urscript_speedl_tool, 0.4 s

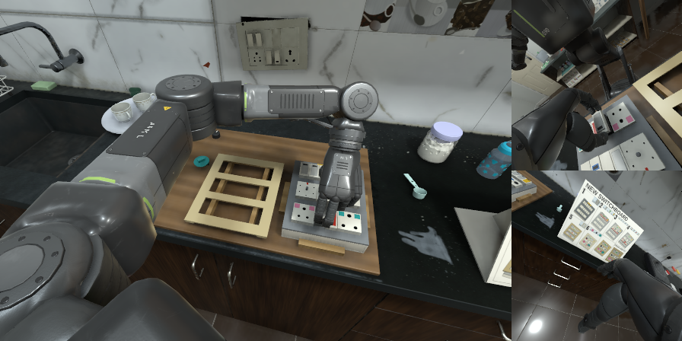R 551 313 -128, 0 100 0, 41 0 91, 96, tips 15 -12 123, 21 106 124, 4 106 125, -13 107 122, -28 104 102. L 135 443 315, -1 100 0, 23 1 97, 42, tips 15 -18 124, 24 -75 125, 6 -75 125, -10 -43 56, -22 -42 51. Base. Head 38 44. Camera 538, -1 72 70, 100 2 0

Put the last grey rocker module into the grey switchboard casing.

speedl(in_tool([0.000, 0.000, 0.000, 0.00, 0.00, 0.00]), a=5) # right
rq_move(0) # right
set_thumb([0.000, 0.000, 0.000]) # right
set_index([0.000, 0.000, 0.000]) # right
set_middle([0.000, 0.000, 0.000]) # right
set_ring([0.000, 0.000, 0.000]) # right
set_little([0.000, 0.000, 0.000]) # right
speedl(in_tool([-0.001, 0.002, 0.024, 0.00, 0.00, 0.00]), a=5) # left
rq_move(183) # left
set_thumb([0.000, 0.000, 0.000]) # left
set_index([0.000, 0.000, 0.000]) # left
set_middle([0.000, 0.000, 0.000]) # left
set_ring([0.000, 0.000, 0.000]) # left
set_little([0.000, 0.000, 0.000]) # left
set_base([0.000, 0.000, 0.000])
set_head([0.00, 0.00])
